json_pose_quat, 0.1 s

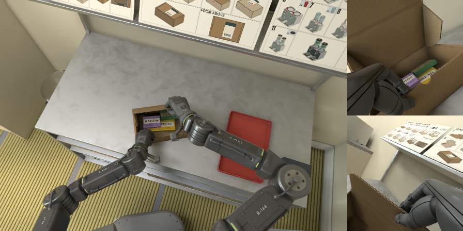R 549 -182 974, 38 32 -87, 88 17 44, 0, tips 13 30 105, 18 43 106, 3 43 106, -11 43 102, -23 45 92. L 499 -106 786, 22 -29 -93, -96 10 -26, 0, tips 14 -30 104, 18 -41 105, 4 -40 103, -10 -37 102, -23 -39 91. Base. Camera 158 -130 1829, 38 -7 -92, -13 -99 2
{"right": {"position": [0.549, -0.182, 0.974], "rotation": [0.053, 0.592, 0.764, 0.250], "gripper": 0.000, "thumb": [0.013, 0.030, 0.105], "index": [0.018, 0.043, 0.106], "middle": [0.003, 0.043, 0.106], "ring": [-0.011, 0.043, 0.102], "little": [-0.023, 0.045, 0.092]}, "left": {"position": [0.499, -0.106, 0.786], "rotation": [0.015, 0.645, -0.741, 0.186], "gripper": 0.000, "thumb": [0.014, -0.030, 0.104], "index": [0.018, -0.041, 0.105], "middle": [0.004, -0.040, 0.103], "ring": [-0.010, -0.037, 0.102], "little": [-0.023, -0.039, 0.091]}, "base": [0.000, 0.000, 0.000]}

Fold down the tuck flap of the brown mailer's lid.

{"right": {"position": [0.548, -0.182, 0.972], "rotation": [0.057, 0.591, 0.764, 0.253], "thumb": [0.015, 0.049, 0.097], "index": [0.016, 0.033, 0.101], "middle": [0.004, 0.040, 0.102], "ring": [-0.011, 0.038, 0.102], "little": [-0.023, 0.039, 0.092]}, "left": {"position": [0.499, -0.106, 0.787], "thumb": [0.014, -0.048, 0.097], "index": [0.016, -0.028, 0.099], "middle": [0.003, -0.039, 0.102], "ring": [-0.010, -0.035, 0.100]}}
